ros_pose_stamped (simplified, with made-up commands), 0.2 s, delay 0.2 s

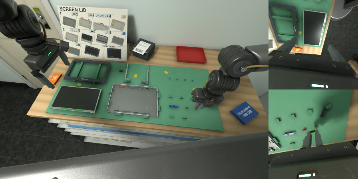R 340 -350 59, 0 0 -100, -24 -97 0, 13. L 476 249 234, 0 0 -100, -94 34 0, 110. Base. Head -7 58. Camera 118 -9 625, 53 -7 -85, -13 -99 0
right_pose: {position: {x: 0.3403, y: -0.3504, z: 0.0594}, orientation: {x: -0.993, y: 0.120, z: 0.000, w: 0.002}}
right_gripper: {position: 0.0131}
left_pose: {position: {x: 0.4759, y: 0.2489, z: 0.2345}, orientation: {x: 0.573, y: -0.819, z: 0.000, w: 0.002}}
left_gripper: {position: 0.1100}
base: {forward: 0.0000, left: 0.0000, turn_left: 0.000}
head: {pan: -0.126, tilt: 1.007}

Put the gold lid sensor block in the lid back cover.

right_pose: {position: {x: 0.3813, y: -0.2756, z: 0.0660}, orientation: {x: -0.993, y: 0.120, z: 0.001, w: 0.001}}
right_gripper: {position: 0.0093}
left_pose: {position: {x: 0.4767, y: 0.2493, z: 0.2338}, orientation: {x: 0.573, y: -0.819, z: 0.000, w: 0.002}}
head: {pan: -0.123, tilt: 1.007}
